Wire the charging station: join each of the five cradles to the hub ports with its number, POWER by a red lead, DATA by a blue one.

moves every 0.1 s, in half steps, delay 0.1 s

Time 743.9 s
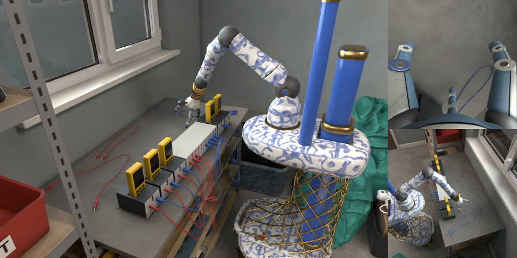C528 R485673616464591519500479598142t500418647i571541647m429541647e538553563

hold
hold
hold
hold
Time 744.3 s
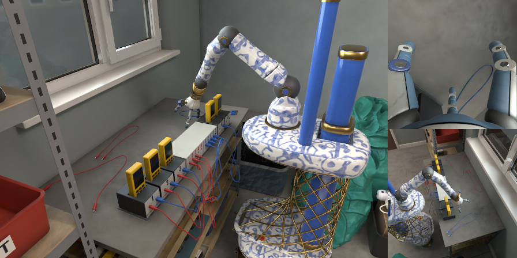C528 R485673616464591519500479598142t500418647i571541647m429541647e538553563

hold
hold
hold
hold
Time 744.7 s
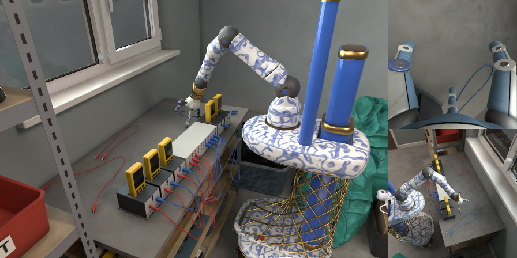C528 R485673616464591519500479598142t500418647i571541647m429541647e538553563

hold
hold
hold
hold
